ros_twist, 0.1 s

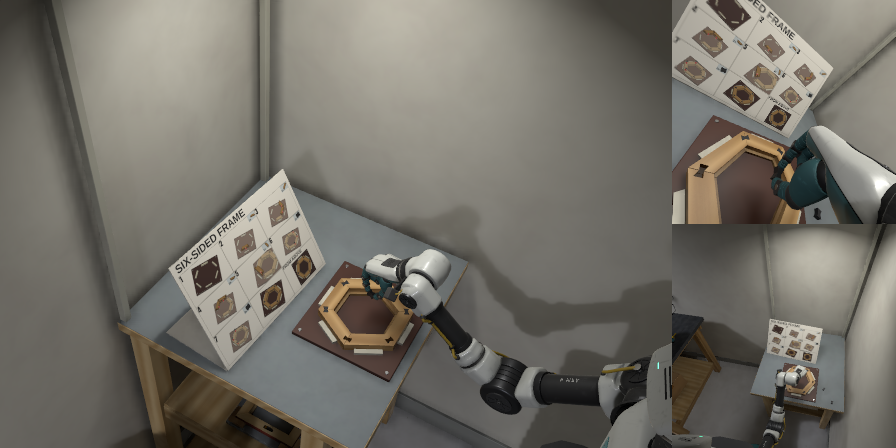R 629 -320 119, 14 -4 -99, 94 -31 15, 6, tips 15 31 124, 16 59 125, 6 45 63, -10 43 56, -22 42 51. Base. Camera 318 718 1390, 27 -66 -70, -89 -44 7

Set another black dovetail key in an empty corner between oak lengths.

twist: {linear: {x: 0.030, y: 0.203, z: -0.047}, angular: {x: 0.04, y: 0.29, z: 0.53}}
gripper: {position: 0.000}
thumb: {thumb_x: 0.000, thumb_y: 0.000, thumb_z: 0.000}
index: {index_x: 0.000, index_y: 0.000, index_z: 0.000}
middle: {middle_x: 0.000, middle_y: 0.000, middle_z: 0.000}
ring: {ring_x: 0.000, ring_y: 0.000, ring_z: 0.000}
little: {little_x: 0.000, little_y: 0.000, little_z: 0.000}
cmd_vel: {linear: {x: 0.000, y: 0.000}, angular: {z: 0.00}}
